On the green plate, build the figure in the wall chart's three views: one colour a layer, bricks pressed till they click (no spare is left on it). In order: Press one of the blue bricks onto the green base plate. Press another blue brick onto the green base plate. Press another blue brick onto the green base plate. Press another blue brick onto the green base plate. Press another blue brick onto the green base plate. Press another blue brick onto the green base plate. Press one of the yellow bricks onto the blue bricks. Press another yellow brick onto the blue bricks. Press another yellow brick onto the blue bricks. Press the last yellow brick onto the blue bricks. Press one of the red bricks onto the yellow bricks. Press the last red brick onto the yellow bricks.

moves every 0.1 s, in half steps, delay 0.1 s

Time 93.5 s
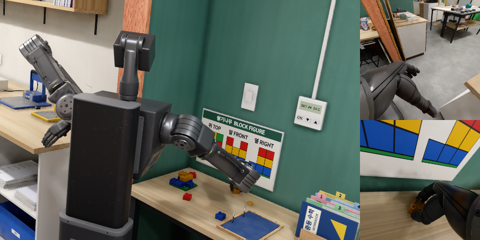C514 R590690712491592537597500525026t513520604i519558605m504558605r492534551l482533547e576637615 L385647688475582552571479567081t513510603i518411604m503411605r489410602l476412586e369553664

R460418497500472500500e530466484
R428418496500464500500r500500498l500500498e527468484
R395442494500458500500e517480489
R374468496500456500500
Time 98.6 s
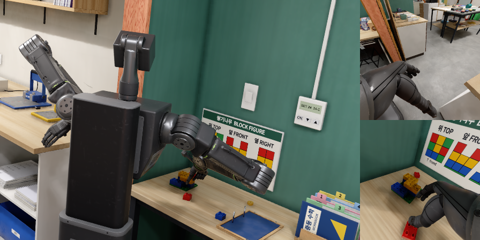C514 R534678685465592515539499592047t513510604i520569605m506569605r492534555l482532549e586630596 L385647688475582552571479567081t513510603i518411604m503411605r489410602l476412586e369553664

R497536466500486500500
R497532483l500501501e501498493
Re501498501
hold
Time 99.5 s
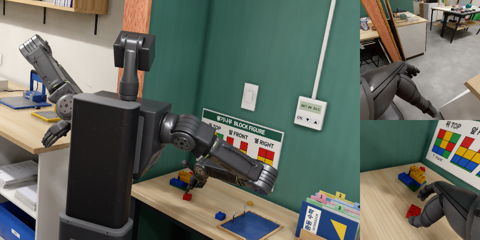C514 R534684680464592513533500594046t513510604i520568605m506569605r492534555l482533550e586629593 L385647688475582552571479567081t513510603i518411604m503411605r489410602l476412586e369553664

R501544499t500505500i500495500
R499538499t500504500i500495500m500495500
R499524499t500504500i500495500m500496500
R499510499500500500500i500495500m500496500
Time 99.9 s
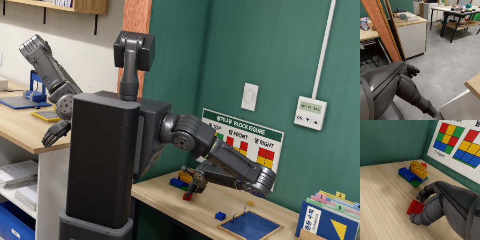C514 R534691681464592513533500594034t513516604i520562605m506563605r492534555l482533550e585632593 L385647688475582552571479567081t513510603i518411604m503411605r489410602l476412586e369553664

Rt500503500i500495500m500496500
R500500497t500503500i500495500m500496500
Rt500499500i500501500m500496500
Rt499500500i500499500m499500500
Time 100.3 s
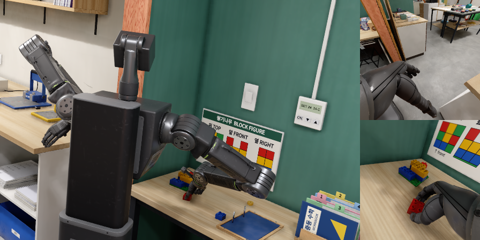C514 R534691681464592513533500594030t513516604i520558606m506559605r492534555l482533550e585632593 L385647688475582552571479567081t513510603i518411604m503411605r489410602l476412586e369553664

Rt500512498i499494499m499496499r500500499l500500499
Rt502524494i499488497m499491497r500500497l500500498
Rt503530490i498485495m500487495l501500498
Rl501501498
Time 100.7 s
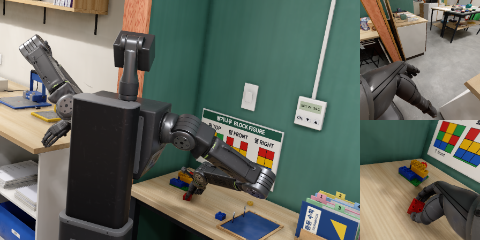C514 R534691680464592513533500594026t513519604i520558605m505558605r492534553l482533548e585632593 L385647688475582552571479567081t513510603i518411604m503411605r489410602l476412586e369553664

R500486500500502500500t503529490i498483495m500486495r500500498l501501498
R500462500500506500500r500500498
R500434511500510500500r500500498l500500498
R503414528500516500500
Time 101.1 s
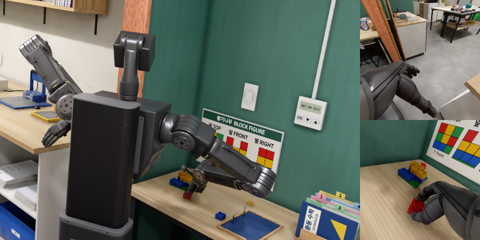C514 R534686681464592514536500593026t513519604i520557606m506557605r492534551l482534546e585631593 L385647688475582552571479567081t513510603i518411604m503411605r489410602l476412586e369553664

R504416555500520500500t503530489i498484495r500500498l500500498
R506438582500524500500
R507464603500524500500
R510484615501524499500m499486494r500501498l500501498e461528593
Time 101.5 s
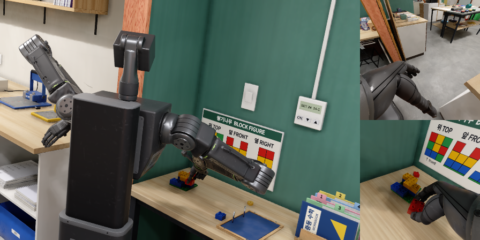C514 R535675693466592518547500588026t512519604i520557606m506557605r492534549l482534544e583632603 L385647688475582552571479567081t513510603i518411604m503411605r489410602l476412586e369553664

R510490609501522499500e459522589
R507490595501520499500e462514578
R506492568501516499500
R503504540r500501499
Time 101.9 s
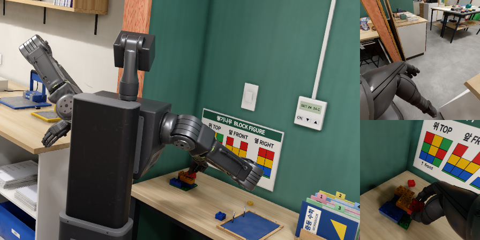C514 R537674710469593521557500582026t512519604i520557606m505557605r492535547l482535543e577635616 L385647688475582552571479567081t513510603i518411604m503411605r489410602l476412586e369553664

R501512516
hold
hold
hold
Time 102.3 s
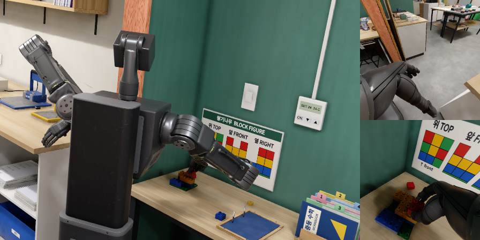C514 R537675712470593522558500581026t512519604i520557606m505557605r492536547l482535543e576636618 L385647688475582552571479567081t513510603i518411604m503411605r489410602l476412586e369553664

hold
R501510496500502503500
R501518496500504503500
R503522497500504503500
R501518499
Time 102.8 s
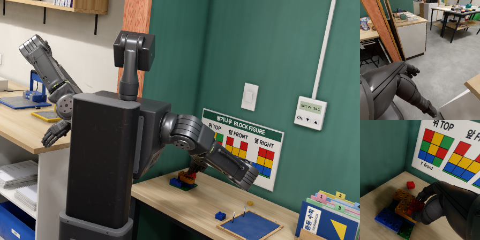C514 R537677712469592523559500580026t512519604i520557606m505557605r492536547l482535543e575637617 L385647688475582552571479567081t513510603i518411604m503411605r489410602l476412586e369553664

hold
R501504501
R501502501
R503502503
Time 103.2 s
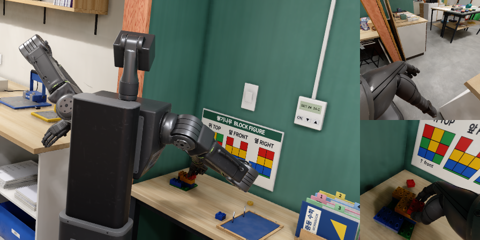C514 R537679712469592523560501580026t512519604i520557606m505557605r492536547l482535543e575638617 L385647688475582552571479567081t513510603i518411604m503411605r489410602l476412586e369553664

R503512500
R501520499
R500522497
hold
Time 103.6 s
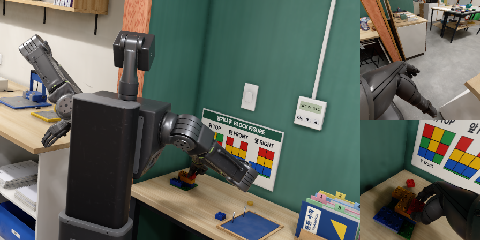C514 R537680712469592523560500580026t513519604i520557606m505557605r492536547l482535543e574638617 L385647688475582552571479567081t513510603i518411604m503411605r489410602l476412586e369553664

hold
hold
R500506497t501516496i499492498m500493498
R500498497t500501500i500500501m500500501
Rt500499500i500501500m500501500
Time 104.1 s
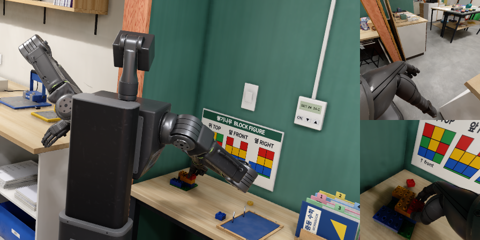C514 R537680712469592523560500580027t513518605i520558606m506558605r492536547l482535543e575638617 L385647688475582552571479567081t513510603i518411604m503411605r489410602l476412586e369553664

R499498499t500499500i500501500m500501500
R499496499t500499499i500502499m500502499
R499490499t500498500i500503500m500503500
R499466499501502501500t500493500i500508500m500508500r500500502l500499503
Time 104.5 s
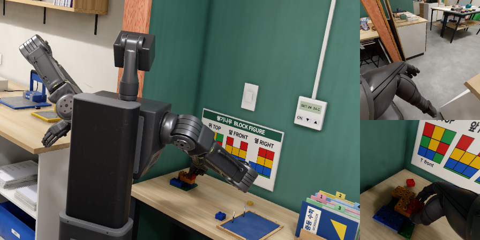C514 R537680712469592523560501580032t513515604i520560606m506560605r492536547l482535543e575638617 L385647688475582552571479567081t513510603i518411604m503411605r489410602l476412586e369553664

R500442503500506500500t500493500i500509500m500509500r500499503
R503442525500518500500r500498506l500499505e493484535
R506458551500532500500t499499500r500499505e473494558
R507478569500542500500r500500503e452502574
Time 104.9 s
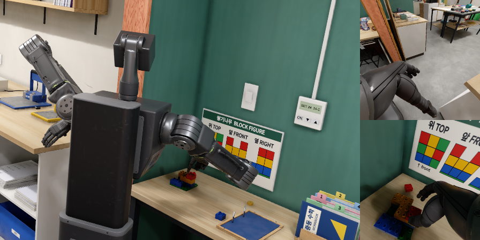C514 R538672716470592525567501575047t513509604i520569606m506569605r492534552l482534547e574636622 L385647688475582552571479567081t513510603i518411604m503411605r489410602l476412586e369553664

R509490579500548500500r500500502l500500501e438506579
R507496581500550500500l500500501e429502582
R509500582501550499500r500500502l501499502
R509508579500550497500
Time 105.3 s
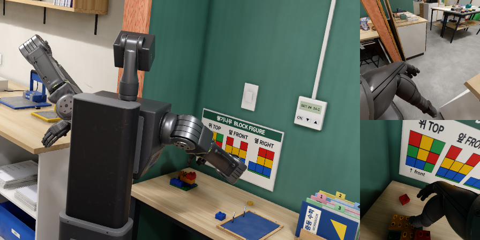C514 R539671730478592532584501554047t512510604i520569606m506569605r492534554l482533549e563637635 L385647688475582552571479567081t513510603i518411604m503411605r489410602l476412586e369553664

R509520576500550497500
R507536566501550499500
R504550555501548499500
R503550534501544499500
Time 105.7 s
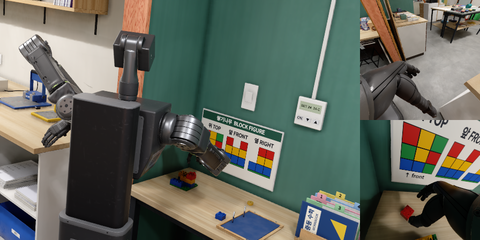C514 R541676742488592536596501528047t512510604i520569606m506569605r492534555l482533550e548635647 L385647688475582552571479567081t513510603i518411604m503411605r489410602l476412586e369553663

R500542517501538499500
R501532504501526499500
R501526499
R501518499
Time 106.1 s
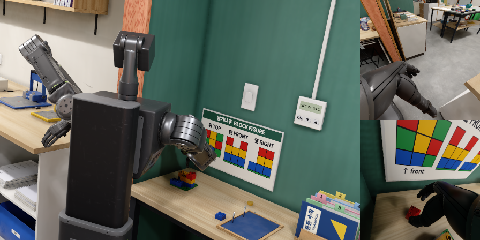C514 R541682745495592538599500511047t512510604i520569606m506569605r492534555l482533550e538634652 L385647688475582552571479567081t513510603i518411604m503411605r489410602l476412586e369553663

hold
hold
hold
hold
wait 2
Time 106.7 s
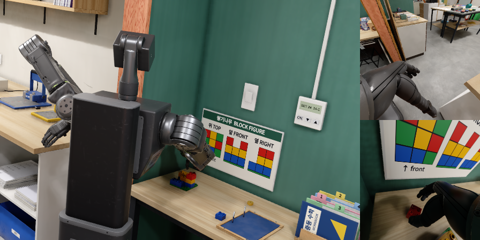C514 R541684745496592538599500511047t512510604i520569606m506569605r492534555l482533550e537634652 L385647688475582552571479567081t513510603i518411604m503411605r489410602l476412586e369553663

R504498496
hold
hold
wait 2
R501518496t500505500i500495500m499496501
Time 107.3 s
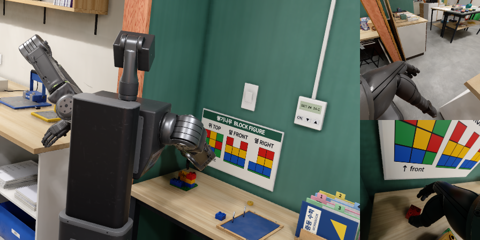C514 R542684745496592538599500511047t512510604i520569606m506569605r492534555l482533550e538634652 L385647688475582552571479567081t513510603i518411604m503411605r489410602l476412586e369553663

R501536496
R501544496t500505500i500495500m500495500
R501536496t500504500i500494500m500495500
R501520496t500504500i500494500m500495500
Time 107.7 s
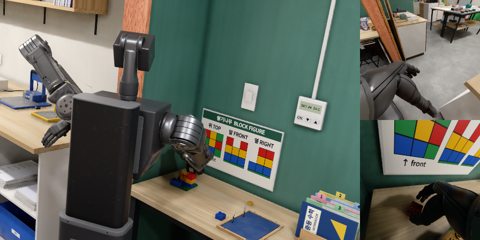C514 R542690745496592538599500511036t512515605i520563606m505564605r492534555l482533550e535636652 L385647688475582552571479567081t513510603i518411604m503411605r489410602l476412586e369553663

Rt500504500i500494500m500495500
R500502497500500500500t500504500i500494500m500495500
R500500497t500499500i500499500m500495500
Rt500501500i500497500m500499500
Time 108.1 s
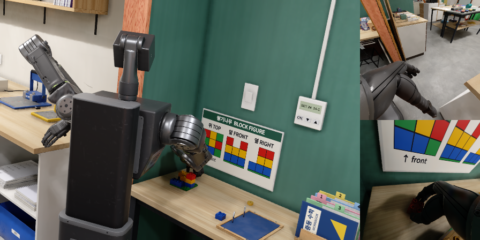C514 R542691745496592538599500511029t513517605i520558606m505559606r492534555l482533550e535636652 L385647688475582552571479567081t513510603i518411604m503411605r489410602l476412586e369553663

Rt501513497i499493498m500495498r500500499l500500499
Rt502525493i498488496m500491496r500500497l500500498
Rt503532489i498484495m499487495
Rt503530489m499487495l501500498
Rt503530489i498484495r500500498l501500498
R503488497500496500500m500486494r500500498
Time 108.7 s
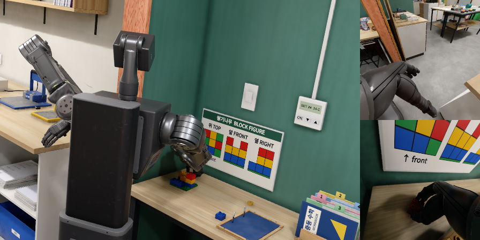C514 R541691745496592538599500511026t512519604i520557606m505558605r492534552l483533547e535636652 L385647688475582552571479567081t513510603i518411604m503411605r489410602l476412586e369553663

R503470497500488500500r500500498l500500498
R501452496500478500500e548498486
R500442494500468500500i498483494r499500498l500500498e564496479
R499436490500460500500
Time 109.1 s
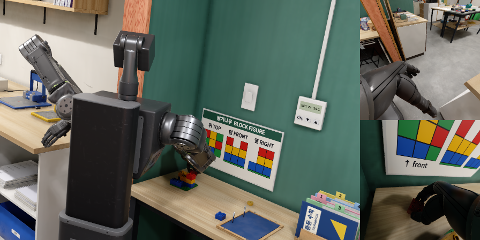C514 R542685745492592537598500521026t512519604i520557606m506558605r492534550l483533545e541636650 L385647688475582552571479567081t513510603i518411604m503411605r489410602l476412586e369553663

R494436486500454500500
R490438479500452500500t504530489r500501498l500501499
R482446470501452501500
R476458462501452501500
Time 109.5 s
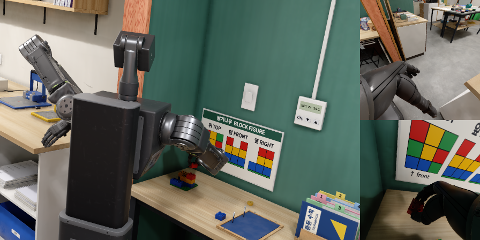C514 R540675742483592534589500546026t512519604i521557605m506558605r492534548l482534544e553635644 L385647688475582552571479567081t513510603i518411604m503411605r489410602l476412586e369553663

R469472455500452500500
R466486449500454500500
R463494446499454501500
R465496451499456501500e541498462
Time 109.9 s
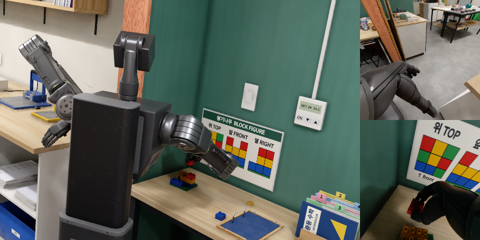C514 R534671734475592529574499568026t512519604i521557605m506558605r492535548l482534544e561637637 L385647688475582552571479567081t513510603i518411604m503411605r489410602l476412586e369553663

R470492456499460501500e535492470
R479496468500470500500e527492479
R489506480
R494512492
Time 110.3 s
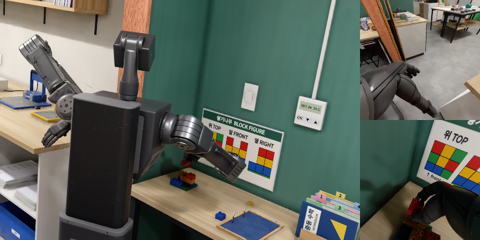C514 R529671728470593523560499580026t512519604i521557605m506558605r492535548l482534544e566636632 L385647688475582552571479567081t513510603i518411604m503411605r489410602l476412586e369553664

R497510497499498501500
hold
hold
hold
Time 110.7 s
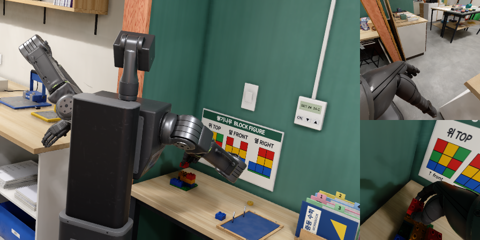C514 R529672728469593522559500581026t512519604i521557605m506558605r492535548l482534544e566636632 L385647688475582552571479567081t513510603i518411604m503411605r489410602l476412586e369553663

R500510497500502500500
R500522497500504500500t505530489r500501499l500501499
R500530497500506500500
R500530497
R500524497
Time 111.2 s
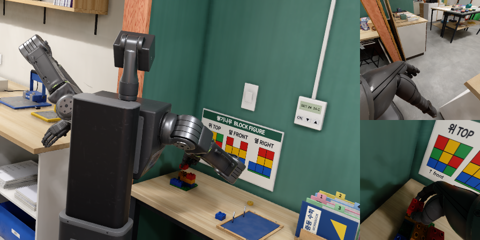C514 R529676728470593523561500580026t513519604i521557605m506557605r492535547l482535543e565638632 L385647688475582552571479567081t513510603i518411604m503411605r489410602l476412586e369553663

R500518497
R501510499
R501506501
R503502503
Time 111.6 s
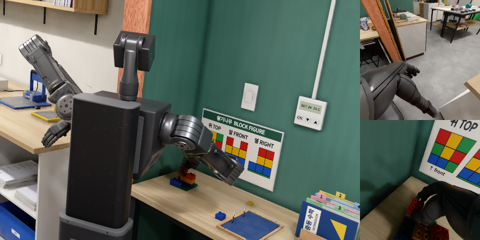C514 R529679728470593523561500579026t513519604i521557605m506557605r492535547l482535543e564639632 L385647688475582552571479567081t513510603i518411604m503411605r489410602l476412586e369553663

R503502503
R503512500
R501520499
R500520497
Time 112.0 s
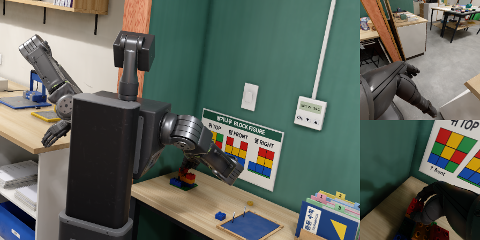C514 R529679728470593523561500579026t514519604i521557605m506557605r492535547l482535543e564639632 L385647688475582552571479567081t513510603i518411604m503411605r489410602l476412586e369553664

Ri497484495m499487496r500501500
hold
hold
R500506497t501516496i499491498m499493498
R500498497t500499500i501500500m500499500r500499500
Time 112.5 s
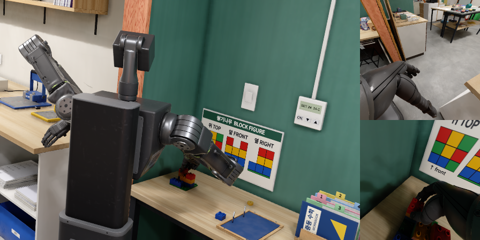C514 R529680728470592523561500579026t514519604i520557605m506557605r492536547l482535543e563640632 L385647688475582552571479567081t513510603i518411604m503411605r489410602l476412586e369553664

Ri500501500m500501500
R500498497t500499500i500501500m500501500
R500496497t500499500i500502500m500502500
R500490497t500498500i500502500m500503500
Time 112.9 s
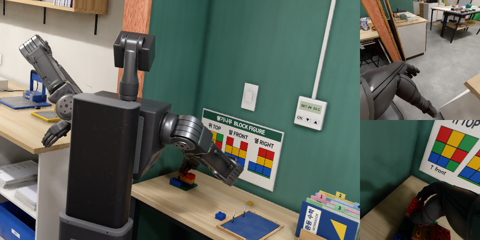C514 R529680728470593523561500579031t514516605i521559606m506560605r492535547l482535543e563640632 L385647688475582552571479567081t513510603i518411604m503411605r489410602l476412586e369553663

R500466497t500493500i499508500m500509500r500500502l500500502
R501438493t499493500i499509500m500509500r500499503l500499503
R506414472r500499506l500498505e533468493
R510406445t499498500e548466477
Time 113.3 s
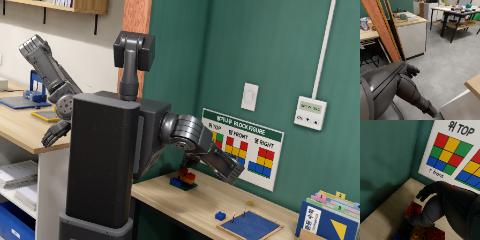C514 R529674728470592523561500579045t514510605i520567606m506568605r492535549l482534545e564638632 L385647688475582552571479567081t513510603i518411604m503411605r489410602l476412586e369553663

R514416412m499500500l500500503
R518434391r500500502l501500501e568468435
R518456388t500501500l501500501e571456432
R517470401r500500502l500500501e566444439
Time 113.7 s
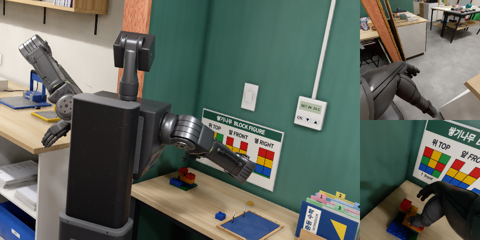C514 R532660712470592524561499579047t513509605i520569606m505569605r492534554l482533549e576631623 L385647688475582552571479567081t513510603i518411604m503411605r489410602l476412586e369553663

R511482432l500500501e545454460
R506486463l500500501
hold
hold
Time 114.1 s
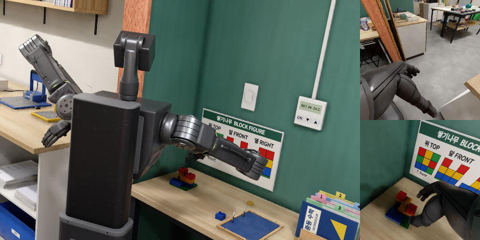C514 R533658704470592523561500579047t513510605i520569606m505569605r492534555l482533550e582626618 L385647688475582552571479567081t513510603i518411604m503411605r489410602l476412586e369553664

hold
hold
hold
hold
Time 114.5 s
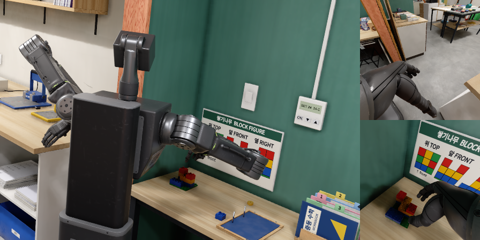C514 R533657704470593523561500579047t513510605i520569606m505569605r492534555l482533550e582625618 L385647688475582552571479567081t513510603i518411604m503411605r489410602l476412586e369553664

hold
hold
hold
hold
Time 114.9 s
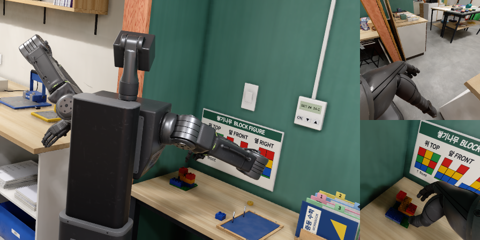C514 R533657704470593523561500579047t513510605i520569606m505569605r492534555l482533550e582625618 L385647688475582552571479567081t513510603i518411604m503411605r489410602l476412586e369553664

done
